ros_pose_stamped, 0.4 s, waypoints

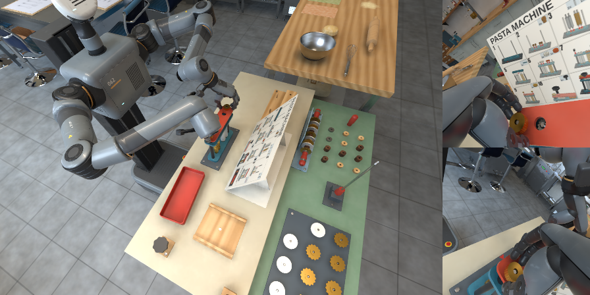R 540 -57 214, -1 0 -100, -41 91 1, 36, tips 17 21 123, 26 73 124, 6 73 125, -13 40 66. L 544 112 210, -2 1 -100, -87 -49 1, 36, tips 15 -20 123, 26 -74 124, 6 -70 124, -13 -40 60. Base. Camera 813 -449 857, -26 47 -85, 91 42 -5
right_pose: {position: {x: 0.5405, y: -0.0569, z: 0.2136}, orientation: {x: 0.209, y: -0.978, z: -0.002, w: 0.003}}
right_gripper: {position: 0.0356}
right_thumb: {thumb_x: 0.0171, thumb_y: 0.0207, thumb_z: 0.1231}
right_index: {index_x: 0.0259, index_y: 0.0726, index_z: 0.1244}
right_middle: {middle_x: 0.0056, middle_y: 0.0729, middle_z: 0.1245}
right_ring: {ring_x: -0.0131, ring_y: 0.0403, ring_z: 0.0665}
left_pose: {position: {x: 0.5439, y: 0.1122, z: 0.2100}, orientation: {x: 0.862, y: -0.507, z: -0.009, w: 0.002}}
left_gripper: {position: 0.0359}
left_thumb: {thumb_x: 0.0145, thumb_y: -0.0199, thumb_z: 0.1235}
left_index: {index_x: 0.0260, index_y: -0.0742, index_z: 0.1242}
left_middle: {middle_x: 0.0056, middle_y: -0.0703, middle_z: 0.1237}
left_ring: {ring_x: -0.0133, ring_y: -0.0404, ring_z: 0.0600}
base: {forward: 0.0000, left: 0.0000, turn_left: 0.000}

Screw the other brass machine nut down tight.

right_pose: {position: {x: 0.5406, y: -0.0574, z: 0.2134}, orientation: {x: 0.208, y: -0.978, z: -0.003, w: 0.003}}
right_gripper: {position: 0.0359}
right_thumb: {thumb_x: 0.0172, thumb_y: 0.0203, thumb_z: 0.1231}
right_index: {index_x: 0.0261, index_y: 0.0730, index_z: 0.1244}
right_middle: {middle_x: 0.0056, middle_y: 0.0721, middle_z: 0.1239}
right_ring: {ring_x: -0.0133, ring_y: 0.0408, ring_z: 0.0658}
left_pose: {position: {x: 0.5461, y: 0.1101, z: 0.2133}, orientation: {x: 0.873, y: -0.487, z: -0.001, w: -0.001}}
left_gripper: {position: 0.0351}
left_thumb: {thumb_x: 0.0165, thumb_y: -0.0219, thumb_z: 0.1235}
left_index: {index_x: 0.0260, index_y: -0.0748, index_z: 0.1244}
left_middle: {middle_x: 0.0056, middle_y: -0.0717, middle_z: 0.1245}
left_ring: {ring_x: -0.0133, ring_y: -0.0411, ring_z: 0.0629}
base: {forward: 0.0001, left: 0.0000, turn_left: -0.001}
